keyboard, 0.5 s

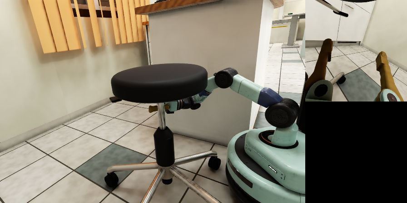R -45 287 744, -96 -14 -24, -24 -1 97, 100. Camera 667, -3 35 94, 100 9 0

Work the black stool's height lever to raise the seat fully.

> a37 r24 s39 k4 q7 j9
